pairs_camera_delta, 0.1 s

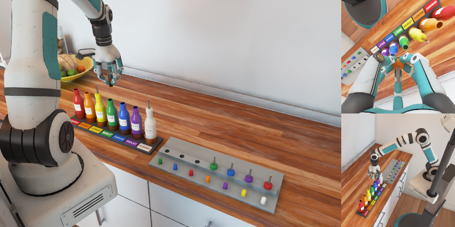R -243 -136 1092, 1 83 56, 47 -50 73, 21, tips 0 -18 146, 17 -5 146, 11 15 146, -11 15 146, -18 -6 146. Base. Camera 774, -1 -82 -57

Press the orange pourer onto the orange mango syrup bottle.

position x=-45 y=-18 z=+22 rotation rx=+0.2 ry=-0.2 rz=+0.2 grip=-15 thumb thumb_x=+0 thumb_y=+18 thumb_z=-11 index index_x=-26 index_y=+9 index_z=-18 middle middle_x=-16 middle_y=-21 middle_z=-17 ring ring_x=+16 ring_y=-22 ring_z=-18 little little_x=+26 little_y=+8 little_z=-18 | base forward=+0 left=+0 turn_left=+0.0
